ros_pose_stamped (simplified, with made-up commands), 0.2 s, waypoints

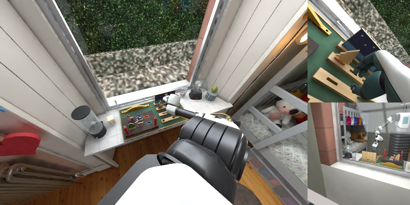R 348 -559 850, -6 -15 -99, 89 -46 1, 21, tips 15 29 124, 23 65 125, 6 65 125, -10 41 66, -21 39 60. Base. Head -47 49. Camera 51 -76 1548, 44 -47 -76, -73 -68 0
pose: {position: {x: 0.3481, y: -0.5592, z: 0.8505}, orientation: {x: 0.852, y: 0.517, z: -0.065, w: 0.047}}
gripper: {position: 0.0207}
thumb: {thumb_x: 0.0149, thumb_y: 0.0289, thumb_z: 0.1242}
index: {index_x: 0.0233, index_y: 0.0646, index_z: 0.1255}
middle: {middle_x: 0.0059, middle_y: 0.0646, middle_z: 0.1250}
ring: {ring_x: -0.0099, ring_y: 0.0406, ring_z: 0.0661}
little: {little_x: -0.0214, little_y: 0.0389, little_z: 0.0598}
base: {forward: 0.0000, left: 0.0000, turn_left: 0.000}
head: {pan: -0.822, tilt: 0.852}

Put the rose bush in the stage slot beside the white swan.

pose: {position: {x: 0.3189, y: -0.6082, z: 0.8471}, orientation: {x: 0.853, y: 0.513, z: -0.079, w: 0.053}}
middle: {middle_x: 0.0059, middle_y: 0.0646, middle_z: 0.1251}
ring: {ring_x: -0.0099, ring_y: 0.0406, ring_z: 0.0662}
little: {little_x: -0.0212, little_y: 0.0390, little_z: 0.0599}
base: {forward: -0.0001, left: 0.0002, turn_left: 0.000}
head: {pan: -0.820, tilt: 0.852}
